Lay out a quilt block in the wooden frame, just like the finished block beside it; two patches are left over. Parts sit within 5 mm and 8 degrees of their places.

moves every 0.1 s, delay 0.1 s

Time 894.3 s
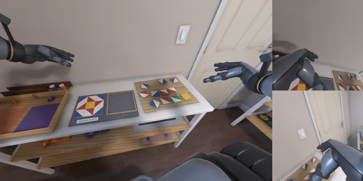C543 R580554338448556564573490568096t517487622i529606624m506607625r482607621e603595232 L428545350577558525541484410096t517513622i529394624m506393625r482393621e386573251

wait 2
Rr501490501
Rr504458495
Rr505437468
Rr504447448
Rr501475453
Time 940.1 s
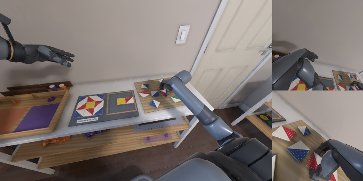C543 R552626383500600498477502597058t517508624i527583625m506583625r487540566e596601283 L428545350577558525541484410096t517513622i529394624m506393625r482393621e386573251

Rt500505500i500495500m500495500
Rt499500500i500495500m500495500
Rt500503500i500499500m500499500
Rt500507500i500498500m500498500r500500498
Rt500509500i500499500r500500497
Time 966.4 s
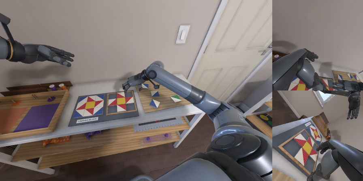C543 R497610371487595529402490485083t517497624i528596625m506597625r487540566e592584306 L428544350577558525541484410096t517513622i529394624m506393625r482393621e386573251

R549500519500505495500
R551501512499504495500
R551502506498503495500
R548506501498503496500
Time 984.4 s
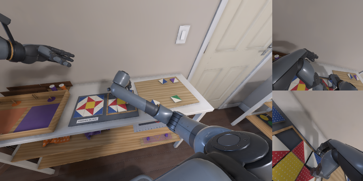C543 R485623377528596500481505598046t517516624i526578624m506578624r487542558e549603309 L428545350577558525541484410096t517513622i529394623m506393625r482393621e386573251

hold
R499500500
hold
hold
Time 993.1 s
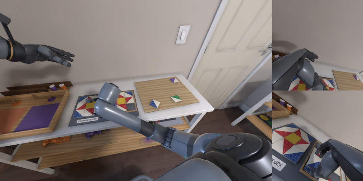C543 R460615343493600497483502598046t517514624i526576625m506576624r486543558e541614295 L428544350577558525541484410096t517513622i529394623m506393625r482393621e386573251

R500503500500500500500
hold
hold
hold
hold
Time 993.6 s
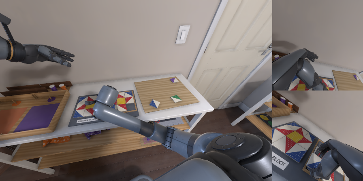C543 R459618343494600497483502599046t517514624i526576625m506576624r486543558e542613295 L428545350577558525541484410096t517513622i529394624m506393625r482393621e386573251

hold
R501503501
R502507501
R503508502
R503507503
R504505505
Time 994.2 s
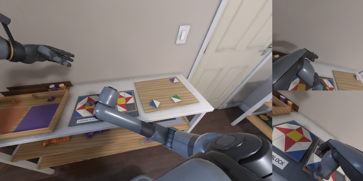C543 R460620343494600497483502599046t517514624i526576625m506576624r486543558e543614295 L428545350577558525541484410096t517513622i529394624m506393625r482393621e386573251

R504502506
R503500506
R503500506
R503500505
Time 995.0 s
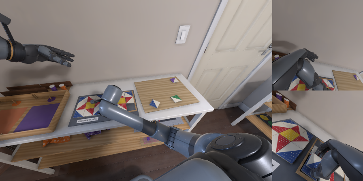C543 R462621348494600496483502599046t517514624i526576625m506576624r486543558e545614295 L428545350577558525541484410096t517513622i529394624m506393625r482393621e386573251

R504493499
R508491500501500498500
R513490500502500494500
R521492501503500490500
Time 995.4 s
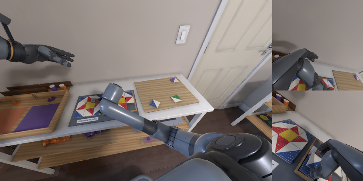C543 R464619348495600497483502599046t517514624i526576625m506576624r486543558e545613296 L428545350577558525541484410096t517513622i529394624m506393625r482393621e386573251

R527494501503500488500t501507499i500495499m500498500
R532497501504500486500
R533500501505500485500
R531503501504500486500
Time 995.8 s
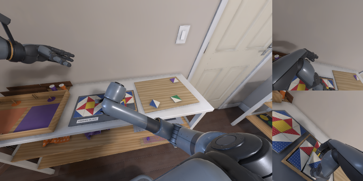C543 R476616348512599502483500599044t517515623i526576625m506574624r486543558e550612298 L428545350577558525541484410096t517513622i529394623m506393625r482393621e386573251

R527504501503500488500e519495505
R520504501502500491500
R513503501502500494500
R506502500
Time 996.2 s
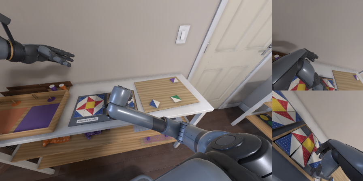C543 R488617349529595507483498598044t517515623i526576625m506574624r486543558e557610300 L428544350577558525541484410096t517513622i529394624m506393625r482393621e386573251

R501500500500500499500
hold
R500500500
hold
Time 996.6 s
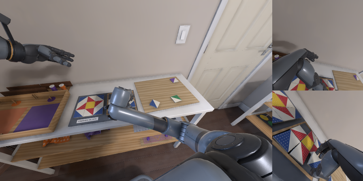C543 R490618349532595508483497598043t517515623i526576625m506574624r486543558e559610300 L428544350577558525541484410096t517513622i529394623m506393625r482393621e386573251

hold
hold
R502503500502503495500e495501499
R504506500504505490500e482511487
R502507499504504488500e477515481
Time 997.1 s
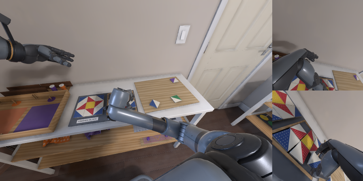C543 R491619349536593509485496599043t517515623i526576625m506574624r486543558e558610300 L428545350577558525541484410096t517513622i529394624m506393625r482393621e386573251

R499507498502501488500e479511484
R498507499502500490500e485506491
R498507499502500493500e491504494
R499505500501500496500e493503494
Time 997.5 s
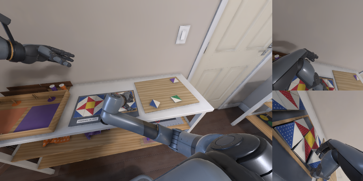C543 R491621349550586512487494599043t517515623i526576625m506574624r486543558e549615294 L428545350577558525541484410096t517513622i529394624m506393625r482393621e386573251

R499504500500500498500e495503494
R498504499e495503494
R497503499e494503494
R496503500e494502496
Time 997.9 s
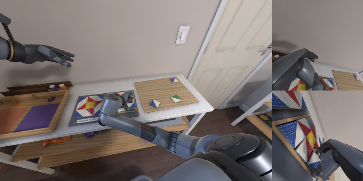C543 R490622349553584513487494599043t517515623i526576625m506573624r486543558e546616291 L428544351577558525541484410096t517513622i529394624m506393625r482393621e386573252

R496502500
hold
R499500500
hold
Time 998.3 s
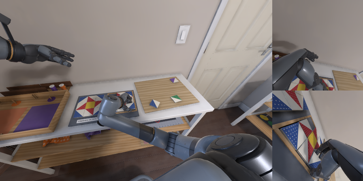C543 R489622348553584512486494599043t517515623i526575625m506573624r486543558e544616290 L428545350577558525541484410096t517513622i529394624m506393625r482393621e386573251

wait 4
Rt501504500i500498500m500499500
R500499500t500501500i500499500m500499500
Rt500499500i500501500m500501500
Rt500498500i500502500m500502500
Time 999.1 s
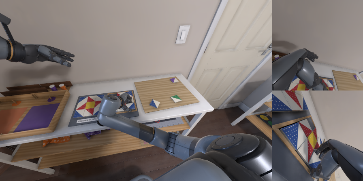C543 R489622348553584512486494599044t517514623i526576625m506573624r486543558e544616290 L428544350577558525541484410096t517513622i529394624m506393625r482393621e386573251

Rt500498500i500503500m500503500
R500499500t500498500i500504500m500504500
R501491502t500492500i501511500m500511500r500499503
R504483504500499500500t500488500i502518499m500516500r500498506e496499502
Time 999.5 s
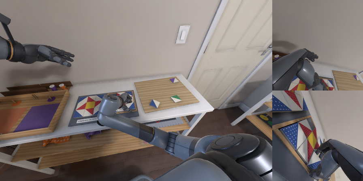C543 R489622348553584512486494599050t517511623i526579625m506577624r486542558e544616290 L428544350577558525541484410096t517513622i529394624m506393625r482393621e386573251

R508479507498495504500t500485500i502517500m500518500r500498507
R512479510497491509500t500491500i501510500r500499505
R515483511499489512500i500503500r500500503
R516488511500489514500r500500502
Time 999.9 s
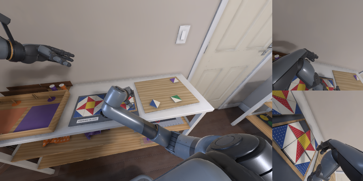C543 R492613352544589514478496597084t517496624i528597625m506595624r487540565e546616291 L428544350577558525541484410096t517513622i529394623m506393625r482393621e386573251

R516492509501489515500
R517494508502489515500
R518495507503489515500
R518497507503489515500
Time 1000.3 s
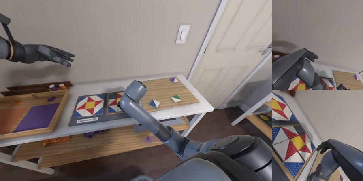C543 R499610356520596521463488592084t517496624i528597624m506596624r487540566e556619284 L428544350577558525541484410096t517513622i529394624m506393625r482393621e386573251

R520498506504488514500
R522499505504488512500
R525499503504486508500
R528499502504484504500
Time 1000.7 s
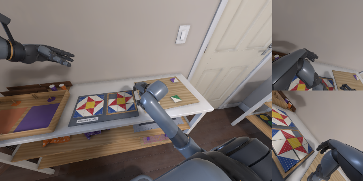C543 R507610359496596527451475583084t517496624i528597624m506596624r487540566e568620273 L428544350577558525541484410096t517513622i529394624m506393625r482393621e386573251

R529499501501484499500
R529501499497485494500
R528502497495485491500
R528503494495485492500
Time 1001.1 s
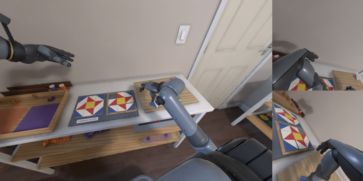C543 R519610359494597525431478569084t517496624i528597624m506596624r487540566e581616269 L428544350577558525541484410096t517513622i529394624m506393625r482393621e386573251

R528506492496485493500
R527509490498486495500
R519511492499490497500
R511512495500494498500
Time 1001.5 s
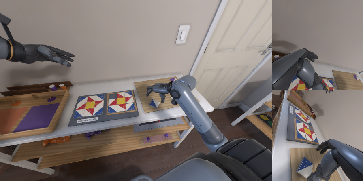C543 R531613355498598519416488553084t517496624i528597624m506596624r487540566e590610268 L428544350577558525541484410096t517513622i529394624m506393625r482393621e386573251

R505508498500497499500
hold
hold
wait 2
R498505502495500499500t500505500i499494500m500495500
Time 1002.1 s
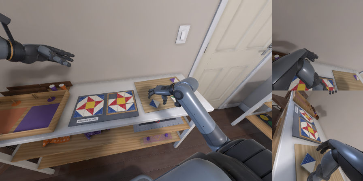C543 R533616354498598519414489549084t517496624i528597624m506596624r487540566e592610265 L428544350577558525541484410096t517513622i529394624m506393625r482393621e386573251

R497510503490499498500
R496511504489499499500t500505500i499494500m500495500
R496512503490500499500t500505500i499494500m500495500
R498513502493500499500t500505500i499494500m500495500
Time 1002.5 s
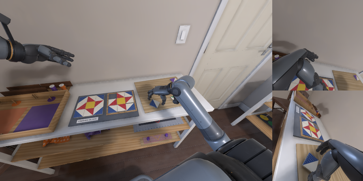C543 R532620355500600508413496549074t517501624i528591624m506592624r487540566e592609270 L428544350577558525541484410096t517513622i529394623m506393625r482393621e386573251

R498514501494500499500t500505500i499494500m500495500
R499511501t500504500i499494500m500495500
R500507501t500504500i499495500m500495500
R500504500t500504500i499495500m500495500
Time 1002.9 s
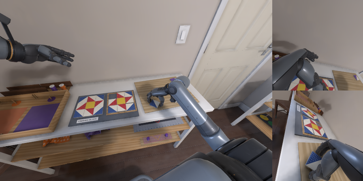C543 R531625355501600499413502550062t517507624i527583624m506586624r487540566e591608274 L428544350577558525541484410096t517513622i529394624m506393625r482393621e386573251

Rt500505500i500495500m500495500
Rm500495500
Rt500505500i500495500m500495500
Rt500501500m500499500
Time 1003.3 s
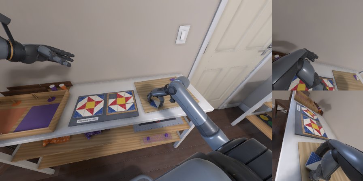C543 R531625356501600499413502550056t517508624i527580625m506580624r487540566e591608274 L428544351577558525541484410096t517513622i529394624m506393625r482393621e386573252

Ri500495500m500501500
hold
Ri500495500
hold
Ri500498500
Rt501506500m500498500
Rt501509500i500497499m500497499r500500497
hold
R500502500i500495500m500497500r500500497
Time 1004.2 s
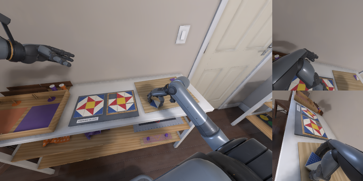C543 R531625356501600499413501550054t517508623i526578625m506579624r487540566e591608273 L428544351577558525541484410096t517513622i529394624m506393625r482393621e386573252

R500501500t500508500m500497500r500500497
hold
hold
Rr500500497
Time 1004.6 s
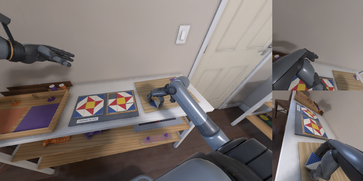C543 R531625355501600499413502550051t516510624i526577625m506578624r487540562e591608273 L428544350577558525541484410096t517513622i529394624m506393625r482393621e386573251

R500500500t501508499i500495499m500496499
R499492500
R496482502500501500500t501507500r500501499
R487472506502505501500e492499517
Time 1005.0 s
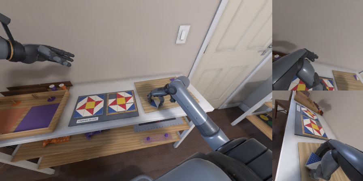C543 R531624355501600499413502550049t516511623i526576625m506577624r487540559e591608274 L428544350577558525541484410096t517513622i529394624m506393625r482393621e386573251

R477469511504509501500e487501521
R467474515507512503500
R460483517509513505500
R457491517509514507500
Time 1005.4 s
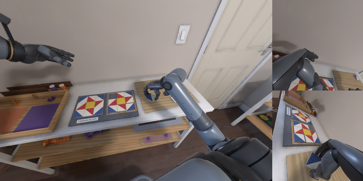C543 R522612360500600505420497560048t517511624i526575624m506576624r487541558e586608282 L428544350577558525541484410096t517513622i529394624m506393625r482393621e386573251

R456496517508515507500
R453499517505517507500
R450501516502518507500
R449502514499517507500
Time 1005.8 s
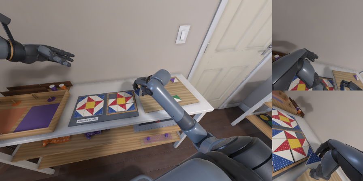C543 R502610368493598516437483576047t517512624i526575624m506576624r487541558e574612288 L428544350577558525541484410096t517513622i529394624m506393625r482393621e386573251

R450502512496516507500
R455501510492514508500
R459501507489512509500
R461502505487510509500t500507500i500495500m500497500r500501499
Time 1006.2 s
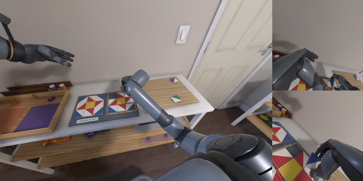C543 R481610374486598513460483590047t517512624i526575624m506576624r487541558e555613295 L428544350577558525541484410096t517513622i529394624m506393625r482393621e386573251

R462504503487510508500
R464510500488509506500e475491510
R467516498489508505500e489490513
R480518499493507503500e500493510
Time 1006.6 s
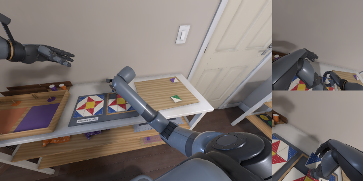C543 R463612374476597497475497597046t516512624i526574625m506575624r487542558e540610300 L428544350577558525541484410096t517513622i529394624m506393625r482393621e386573251

R492517500497504502500e503498503
R498510500499502501500
hold
hold
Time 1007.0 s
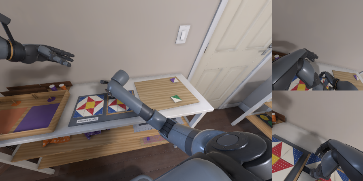C543 R458619374473596492482503598046t516512624i526574625m506575624r487542558e540608302 L428544350577558525541484410096t517513622i529394624m506393625r482393621e386573251

R500500500
hold
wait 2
R500504499
R499508499
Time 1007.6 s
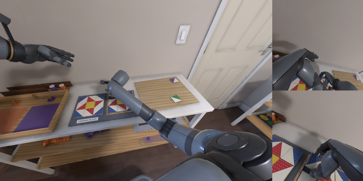C543 R458619374473596492482503598046t516512624i526574625m506575624r487542558e540608302 L428545350577558525541484410096t517513622i529394624m506393625r482393621e386573251

R500508499
R501506500
R502504500
R503501500
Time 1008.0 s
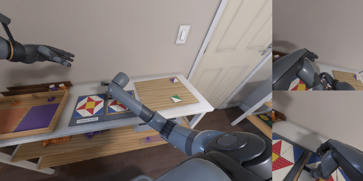C543 R458622374473596492482503598046t516512624i526574625m506575624r487542558e540609301 L428545350577558525541484410096t517513622i529394624m506393625r482393621e386573251

hold
hold
hold
R500501500t500503500i500498500m500499500
Rt501500500i500499500m500499500
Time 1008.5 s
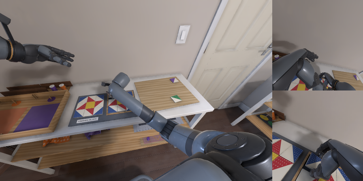C543 R458622374473596492482503598046t516512624i526574625m506575624r487542558e541610301 L428545350577558525541484410096t517513622i529394624m506393625r482393621e386573251

Rt500499500i500501500m500501500
Rt500498500i500502500m500502500
Rt500498500i500503500m500503500
R500498500t500497500i500503500m500503500
R501491500t500493500i501511500m500510500r500499503
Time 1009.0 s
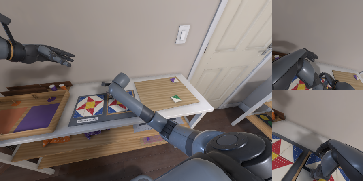C543 R458622374473596492482503598051t516510624i526577625m506577625r487542558e541610301 L428545350577558525541484410096t517513622i529394624m506393625r482393621e386573251

R501481499t500488500i501515500m500515500r500499505
R502472497505501499500t500487500i502517500m500516500r500499505
R504466495510502498500t500492500r500499505
R506466493514502498500t501498500m500505500r500499504
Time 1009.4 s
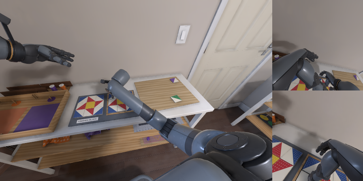C543 R459615373473596495483500599077t516499624i528592625m506591625r487541562e540609302 L428545350577558525541484410096t517513622i529394624m506393625r482393621e386573251

R508469491517502498500r500499503
R514472488517502497500r500500502
R521475484516502496500e522504496
R530482479510502496500e526505493
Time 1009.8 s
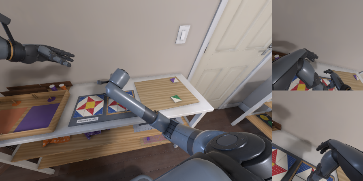C543 R463601371477595519486478596083t517497624i528597625m506596625r487540566e545609301 L428545350577558524541484410096t517513622i529394624m506393625r482393621e386573251

R538489475503501496500
R539495475500500497500
R535499477499500498500
R527501483
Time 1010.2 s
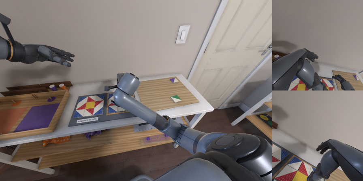C543 R478595361482594528486469594083t517497624i528597625m506596625r487540566e556612296 L428544350577558524541484410096t517513622i529394624m506393625r482393621e386573251

R518502488499500499500
R509501494
hold
hold
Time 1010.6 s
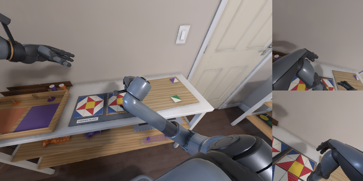C543 R487595355482595527486470594084t517497624i528597625m506596625r487540566e563614291 L428544350577558525541484410096t517513622i529394624m506393625r482393621e386573251

hold
hold
R501500500
hold
hold
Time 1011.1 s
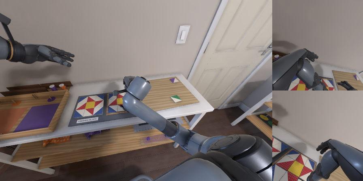C543 R487595355483595527486470594084t517497624i528597625m506596625r487540566e562614291 L428545350577558525541484410096t517513622i529394623m506393625r482393621e386573251

hold
hold
hold
hold
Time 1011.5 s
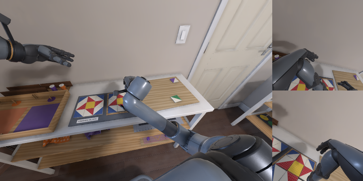C543 R487595355483595527486470594084t517497624i528597625m506596625r487540566e563614291 L428545350577558525541484410096t517513622i529394624m506393625r482393621e386573251

hold
hold
hold
hold
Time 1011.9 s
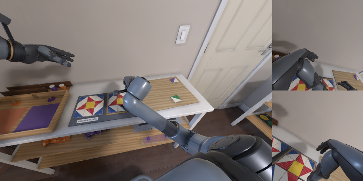C543 R487595355483595527486470594084t517497624i528597625m506596625r487540566e563614291 L428545350577558525541484410096t517513622i529394624m506393625r482393621e386573251

done
